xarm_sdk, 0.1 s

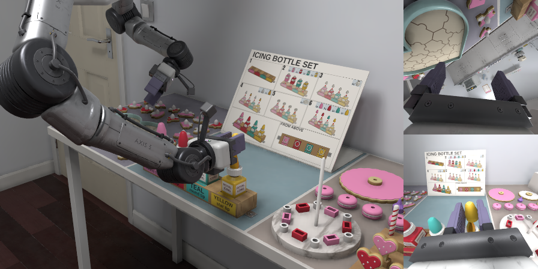R 379 -261 172, 62 78 -1, 77 -61 15, 26. L 114 181 140, -50 -59 -64, 19 -79 59, 94. Base. Camera 363 -1196 570, -6 92 -38, 100 6 0
right.set_servo_cartesian([379.2, -260.6, 171.9, 95.5, -81.1, 136.0])
right.set_gripper_position(235)
left.set_servo_cartesian([113.8, 180.8, 139.7, 137.3, 30.1, -11.6])
left.set_gripper_position(850)
base.move(0.0, 0.0, 0.0)

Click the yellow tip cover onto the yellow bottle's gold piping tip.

right.set_servo_cartesian([376.9, -262.4, 165.9, 143.7, -88.8, 84.9])
right.set_gripper_position(153)
left.set_servo_cartesian([113.9, 180.5, 139.7, 137.3, 30.1, -11.6])
base.move(-0.1, 0.0, 0.0)
